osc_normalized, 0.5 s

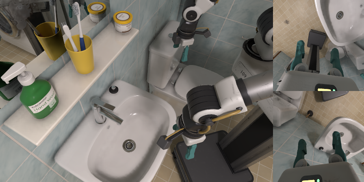R 321 -311 1099, 0 0 -100, 0 100 0, 72. L 486 67 1141, 0 0 -100, 0 -100 0, 72. Camera 684 226 1665, -18 -56 -81, -96 28 3

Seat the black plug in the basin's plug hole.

[0.006, 0.003, -0.223, 0.000, 0.000, 0.000, -1.00, 0.001, 0.002, -0.228, 0.000, 0.000, 0.000, -1.00]
